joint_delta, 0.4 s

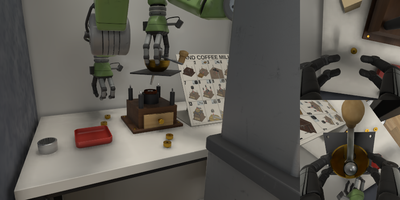R joints -26 -25 86 54 113 156 4, 429 -28 246, 0 0 -100, -71 70 0, 79, tips 19 -48 147, 18 46 147, -18 46 147, -18 -48 147. L joints -6 28 0 72 136 125 151, 576 145 85, 0 0 -100, -99 -16 0, 43, tips 18 30 130, 18 -29 130, -18 -30 130, -18 30 131. Torso joints 833. Base. Camera -238 289 287, 89 -39 -25, -40 -92 0

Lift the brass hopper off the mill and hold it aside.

R499480534492481521497485t499518498i500469495m500468494r500535494 L492484513522481531484501t500499499i500500500m500500500r500500499
